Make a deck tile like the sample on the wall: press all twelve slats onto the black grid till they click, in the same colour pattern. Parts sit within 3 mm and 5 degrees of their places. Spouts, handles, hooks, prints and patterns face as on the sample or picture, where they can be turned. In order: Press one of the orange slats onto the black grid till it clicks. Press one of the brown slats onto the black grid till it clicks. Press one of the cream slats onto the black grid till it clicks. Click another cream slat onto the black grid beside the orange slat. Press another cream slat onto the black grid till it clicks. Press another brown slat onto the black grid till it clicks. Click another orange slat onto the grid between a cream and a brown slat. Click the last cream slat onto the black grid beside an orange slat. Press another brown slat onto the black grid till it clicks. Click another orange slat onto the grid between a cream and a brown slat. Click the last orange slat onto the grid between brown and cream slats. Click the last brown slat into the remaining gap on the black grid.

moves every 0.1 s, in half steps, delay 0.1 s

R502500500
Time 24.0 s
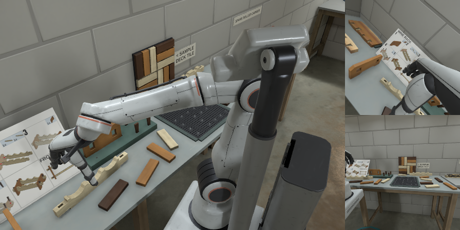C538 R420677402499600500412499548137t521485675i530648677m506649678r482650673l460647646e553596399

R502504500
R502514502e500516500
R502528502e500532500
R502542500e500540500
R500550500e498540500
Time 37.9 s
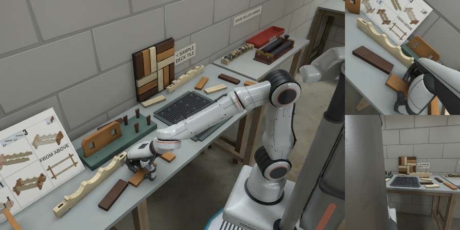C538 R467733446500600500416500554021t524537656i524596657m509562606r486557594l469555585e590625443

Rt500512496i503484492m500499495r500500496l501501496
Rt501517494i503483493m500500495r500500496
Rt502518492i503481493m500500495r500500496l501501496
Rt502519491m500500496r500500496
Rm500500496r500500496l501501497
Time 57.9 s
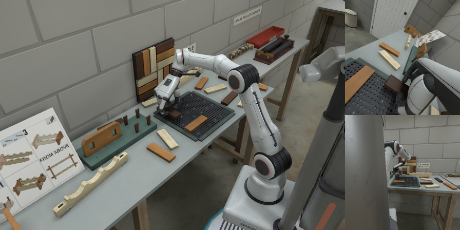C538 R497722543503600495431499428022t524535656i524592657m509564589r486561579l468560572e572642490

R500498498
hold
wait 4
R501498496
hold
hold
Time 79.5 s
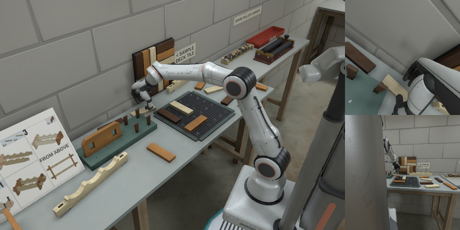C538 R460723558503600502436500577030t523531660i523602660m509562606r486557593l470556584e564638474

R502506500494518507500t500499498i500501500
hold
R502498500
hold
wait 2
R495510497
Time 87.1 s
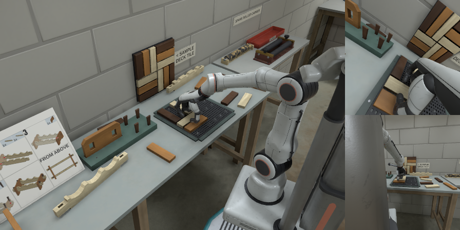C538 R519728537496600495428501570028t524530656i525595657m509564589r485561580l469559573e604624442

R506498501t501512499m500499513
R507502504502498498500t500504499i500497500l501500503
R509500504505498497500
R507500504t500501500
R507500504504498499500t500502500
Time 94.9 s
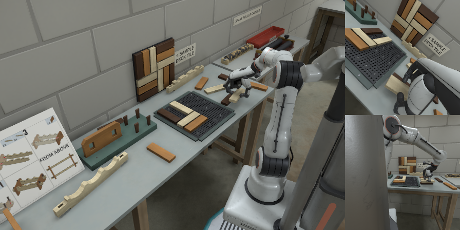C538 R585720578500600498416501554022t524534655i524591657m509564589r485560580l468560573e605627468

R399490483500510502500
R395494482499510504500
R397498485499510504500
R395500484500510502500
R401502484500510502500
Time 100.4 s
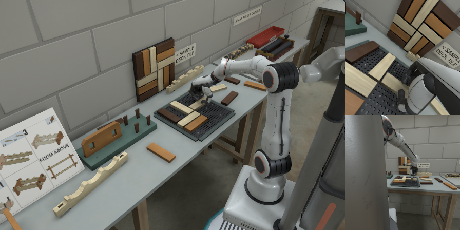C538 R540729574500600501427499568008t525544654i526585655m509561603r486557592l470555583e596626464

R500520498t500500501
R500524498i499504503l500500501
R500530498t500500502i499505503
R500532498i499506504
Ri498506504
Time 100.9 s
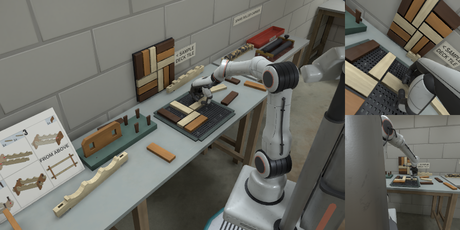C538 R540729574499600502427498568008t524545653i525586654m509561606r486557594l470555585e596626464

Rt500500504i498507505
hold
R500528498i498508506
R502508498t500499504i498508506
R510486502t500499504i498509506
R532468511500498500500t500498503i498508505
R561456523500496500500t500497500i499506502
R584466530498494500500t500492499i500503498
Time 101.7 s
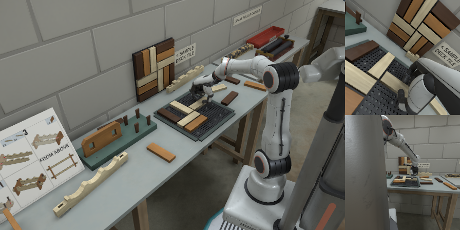C538 R544725576500600501426499567013t524544657i523595660m509561606r486557594l470555585e598626463

R597484532498492500500t499488499i500506497
R601496533498492500500t498488502i499507500
R603498536498492500500i499505501
R595502534498494500500
R582506527500496498500t500499500
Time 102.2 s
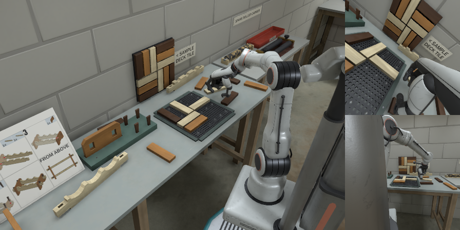C538 R571721585499600500421499562031t522530658i523603659m509561606r486557594l470555585e603628471

R563510521500496498500
R544512513
R523508507500498498500
hold
hold
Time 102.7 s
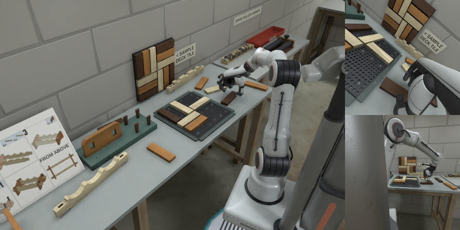C538 R584724590500600500420500559031t523530658i523603659m509561606r486557594l470555585e605630476

hold
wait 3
R498498498
hold
hold
hold
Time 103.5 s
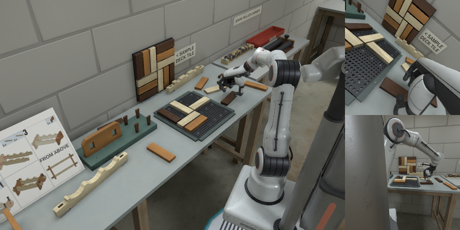C538 R584724590500600500420500559031t523530658i523603659m509561606r486557594l470555585e605630476

R495512493
R492524488
R494528489
R498524491
R499522496
R498516498t501503497i501497497
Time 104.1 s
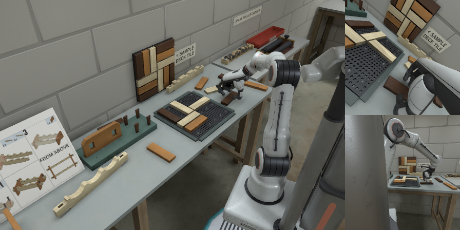C538 R583730588500600500420500559031t523530658i523603659m509561606r486557594l470555585e605630476

R500508498t501509497i501492497
R500502498t502512497i502489498
Rt501509499i501494500
Rt500502500i500499500
Rt499497500i501496498m500500498r500500499l500500499
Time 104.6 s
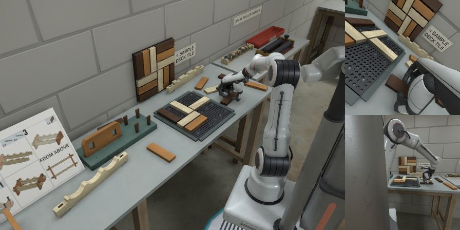C538 R583732588500600500420500559019t524538656i524595657m509561606r486557594l470555585e605630477

Rt499502499i501491496m500499495r500500496l501500496
Rt500504498i502490496
Ri501494498m500500495r500500496l501501496
Rt502510496i502490498m500500495r500500496l501501496
Rt501511495i501489497r500500496
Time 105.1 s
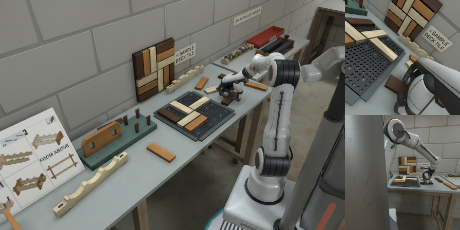C538 R583732588500600500420500559020t523536655i525593656m509561600r486557589l470556580e605630477

Rt501512495i501488496m500500496r500501496l500501497
Rt501513495m500500496r500501496l500501497
hold
R500500498498500500500i502487495m500501496r500501496l500501497
hold
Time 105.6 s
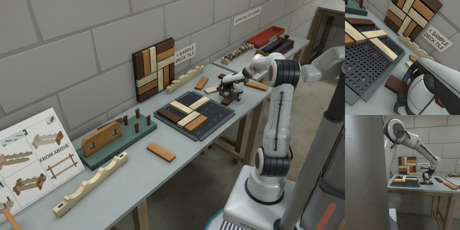C538 R583732588500600500420500559020t524535655i524592657m509561593r486558583l470558575e605630477

hold
R496480499m500502498r499502498l500501498
R490458500
R471442500
R449444500500504500500
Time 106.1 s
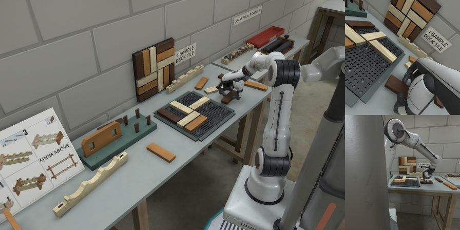C538 R582728588500600500420500559021t524535655i524592657m509563590r486560580l469559572e605629476

R423460498498506502500
R406478499498504502500
R400492500500504502500
R400496500500506502500
R398496499500506502500
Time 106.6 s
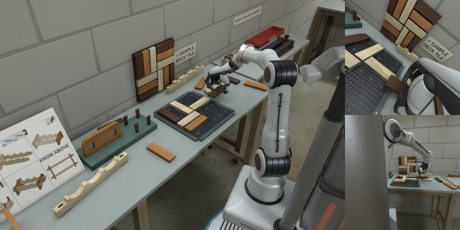C538 R558719588499600498422501563022t524535655i524592657m509564590r486560580l469559572e598629474

R400498502501506504500
R400500500501506504500
R402500500
R410504500500504502500
R422508500499506504500
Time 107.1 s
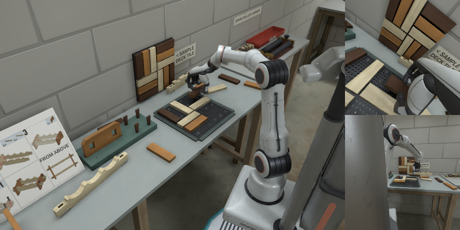C538 R530719588498600496426501567022t524535655i524592657m509564590r486560580l469559572e591631478

R443512500
R460514498502502502500
R482508498
R496500499
hold
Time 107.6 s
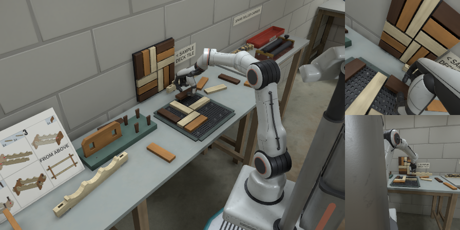C538 R518722588497600496427501569022t524535655i524592657m509564590r486560580l469559572e587633480

hold
hold
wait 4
R502498498
Rt502514495r500501499
hold
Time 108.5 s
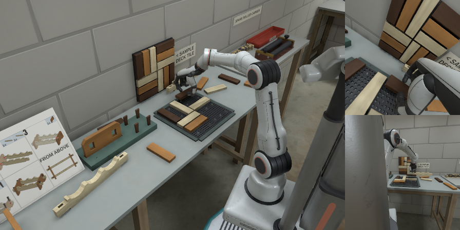C538 R518722588496600496427500569022t524535655i524592657m509564590r486560580l469559572e587633480

hold
R502504498502500500500
R504512499504502501500
R504516499
R502516498504502501500
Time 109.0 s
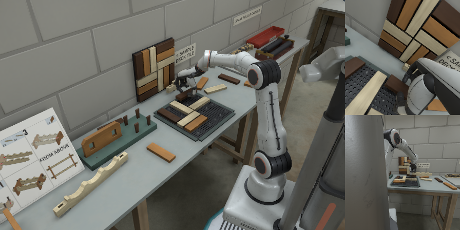C538 R519724589496600498428499569022t525535655i524592657m509564590r486561579l469559572e587632480

R500516498
R501516496502502498500
R500512498
R500510498
Rt501513496
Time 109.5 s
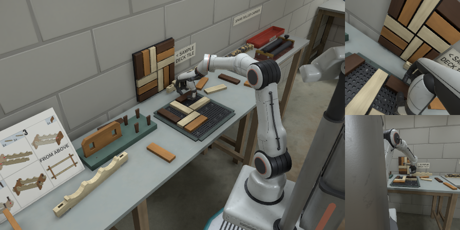C538 R519728589496600500429498570022t524535655i524592657m509564590r486561579l469559572e587632480

hold
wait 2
Rt501507498i501493498
R502496498t500500499i500499500
Rt500499500i500501500
Rt500498500i500502500
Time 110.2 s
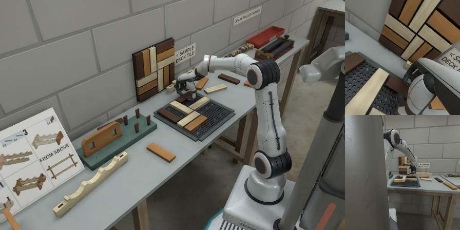C538 R519729589496600500429498570022t524535655i524592657m509564590r486561579l469559572e587633480

Rt500497500i500503499
Rt499497500i499506500m500499505r500499502l500499502
R500490498t500500499m500499508r500497509l501497507
R500484498t500507500i500496500m500498515r500497514l501496513
R504488501t501508500
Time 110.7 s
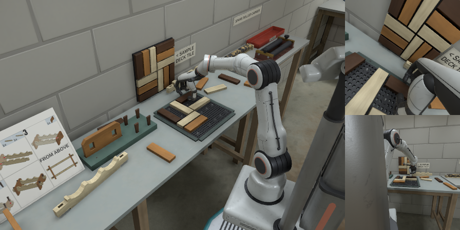C538 R519729589496600500429498570027t523532655i524598657m509563594r486559582l469558574e587632480

R507496504500498498500t501507500
R509498506i501495500r500500502
R507498506500498498500
R507500506501498496500t500501500
R507500506t500502500
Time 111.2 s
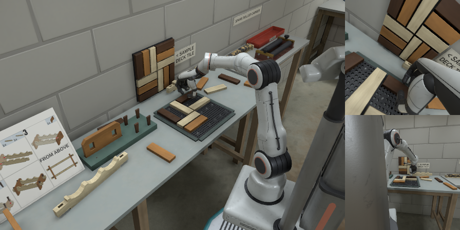C538 R520727590498600500428499569013t525541655i525589657m509561605r486557594l469555585e587633481

R507498504500500498500t500503500
R507498504500498498500t500501499i500498499m500501499r500500499l501501499
R506506501t500502500i500500499m500501500r500499500l501500500
R504514501
R500518498i500501500
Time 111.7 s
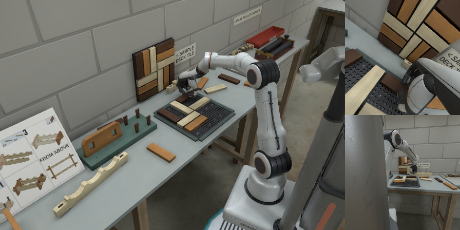C538 R522729592500600500427500568010t525544655i525588656m509562605r486557594l470555585e587633482

R501524496
R500530498r500501500
R502534498t500502500i500499501m500500499r500501498l500501498
Rt500505499i500496500m500499495r500500496l501500496
R501534496498500498500t501509498i501493499r500500496l501500496
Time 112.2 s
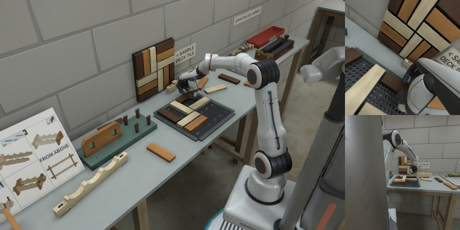C538 R522729592499600501427499568010t525544653i526588654m509562605r486557594l470555585e587633482

Rt501511498i501492498m500500495r500500496l501501496
Rt500508499m500500495r500500496l501501496
R503526495t500502502i500498502r500500496
R507508497t500499503i499501503m500500496r500501496l500501497
R509488504t500497503i499503504m500500496r500501496l500501497
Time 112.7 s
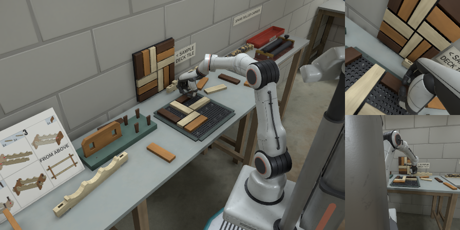C538 R522730592499600501427499569000t525553650i527581652m509562596r486557586l471556578e587634482

R521470525501494496500t499495502i499504503m500500496r500501496l500501497
R533456546505486497500t499496502i499504502m500501498
R546464563505482497500t499493502i499506502m500500502r499500501l501500501
R554478575505480497500t498487504i498512503m500500509r499499506l501497504
R557492579507478495500t498483504i497516504l501498508
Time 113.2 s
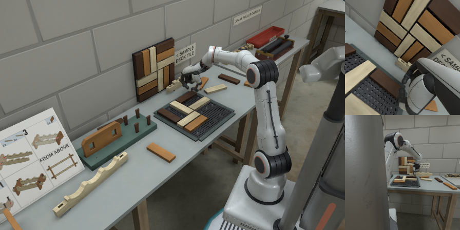C538 R529723601502600503421500562006t524547654i525587656m509562593r486558583l470558575e588636488

R556498577507478495500m499500509r500500509l500499506
R549502567507482497500m499500506r500501505l500500504
R545504558507484497500i500502500r500500503l500500503
R536506544504488499500r500500502
R524508532504492499500
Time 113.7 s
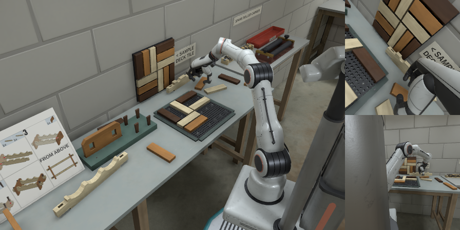C538 R543723622505599509411500545031t522530658i523603660m508562605r486557592l470555583e591648505

R513504517
hold
R501498496
hold
R500498498
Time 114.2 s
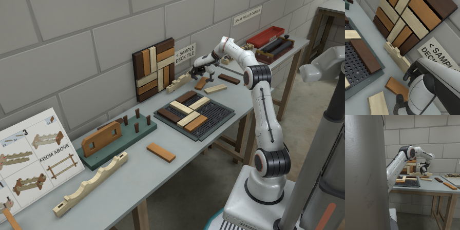C538 R547724626505599511409500542031t523530658i523603660m508562606r486557594l470555584e592652509

hold
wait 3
R496510501
R493522503500498500500
R493528503
R496522501
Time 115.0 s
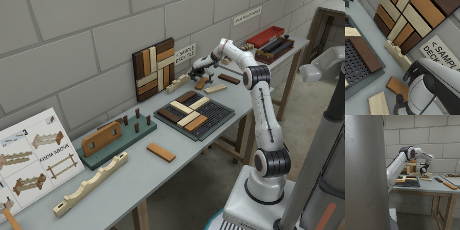C538 R545728628505599511409501541031t523530658i523603660m508562606r486557594l470555584e591654510

R498518498
R500514498t501503497i501497497
R500508498t501509497i501492497
Rt502511497i502489497
Rt501509499i501494499
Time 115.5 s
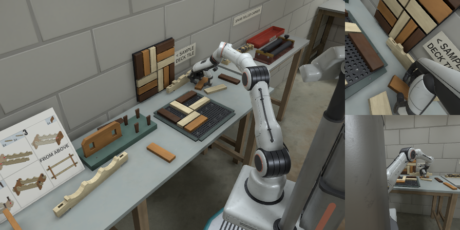C538 R545732628505599511409500542021t524537655i524596657m508562606r486557594l470555584e591654511

Rt499494501i500499499
Rt499497500i500496498m500500498r500500498l500500499
Rm500500497r500501497l500501498
Rt501504498i501494499m500500496r500501496l501501497
Ri501495500
